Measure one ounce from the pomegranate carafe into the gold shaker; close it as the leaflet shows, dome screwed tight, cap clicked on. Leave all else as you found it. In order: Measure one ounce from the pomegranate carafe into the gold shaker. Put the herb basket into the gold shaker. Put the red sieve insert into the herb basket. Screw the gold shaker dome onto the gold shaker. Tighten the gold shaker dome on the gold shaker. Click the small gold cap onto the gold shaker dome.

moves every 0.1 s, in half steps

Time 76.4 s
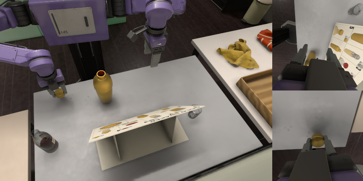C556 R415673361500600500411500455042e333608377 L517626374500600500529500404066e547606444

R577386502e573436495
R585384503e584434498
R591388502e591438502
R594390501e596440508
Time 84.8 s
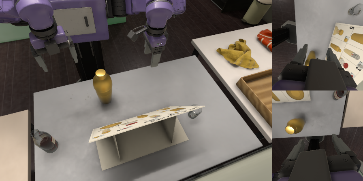C556 R435618355500600500411500455094e359582383 L518626374500600500529500404066e547606444

hold
hold
hold
hold
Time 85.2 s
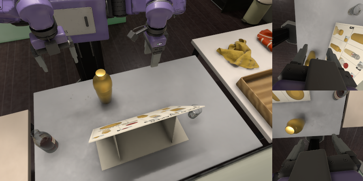C556 R435618355500600500411500455094e359582383 L518626374500600500529500404066e547606444

hold
hold
hold
hold
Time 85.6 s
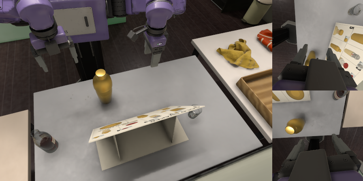C556 R435618355500600500411500455094e359582383 L518626374500600500529500404066e547606444

hold
hold
hold
hold
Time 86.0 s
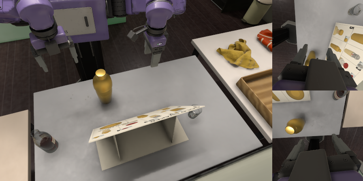C556 R435618355500600500411500455094e359582383 L518626374500600500529500404066e547606444

done
